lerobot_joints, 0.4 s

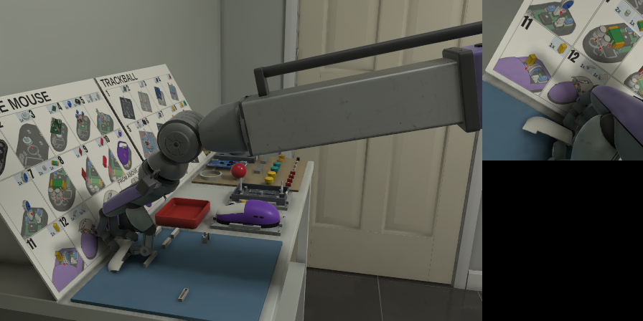R joints -17 77 248 -4 -43 12, 827 250 10, -5 4 -100, 99 15 -4, 9, tips 18 28 104, 18 67 105, 7 37 86, -8 32 78, -18 32 70. Torso joints 698. Base. Camera 338 726 371, 48 -83 -29, -87 -50 1
{"j1.pos": -17.2, "j2.pos": 77.1, "j3.pos": 248.3, "j4.pos": -4.2, "j5.pos": -42.6, "j6.pos": 11.9, "grip.pos": 9, "thumb_x.pos": 17.7, "thumb_y.pos": 28.3, "thumb_z.pos": 103.7, "index_x.pos": 17.5, "index_y.pos": 67.3, "index_z.pos": 105.4, "middle_x.pos": 6.6, "middle_y.pos": 36.6, "middle_z.pos": 86.5, "ring_x.pos": -8.2, "ring_y.pos": 31.8, "ring_z.pos": 77.7, "little_x.pos": -18.2, "little_y.pos": 32.1, "little_z.pos": 70.4, "t1.pos": 698.1, "forward.pos": 0.0, "left.pos": 0.0, "turn_left.pos": 0.0}

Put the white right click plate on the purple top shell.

{"j1.pos": -17.2, "j2.pos": 77.1, "j3.pos": 248.5, "j4.pos": -4.2, "j5.pos": -42.6, "j6.pos": 11.8, "grip.pos": 3, "thumb_x.pos": 17.7, "thumb_y.pos": 32.3, "thumb_z.pos": 103.7, "index_x.pos": 18.5, "index_y.pos": 62.1, "index_z.pos": 104.4, "middle_x.pos": 6.6, "middle_y.pos": 36.6, "middle_z.pos": 86.6, "ring_x.pos": -8.3, "ring_y.pos": 31.6, "ring_z.pos": 77.0, "little_x.pos": -17.6, "little_y.pos": 32.3, "little_z.pos": 70.6, "t1.pos": 698.1, "forward.pos": -0.2, "left.pos": 0.1, "turn_left.pos": 0.0}
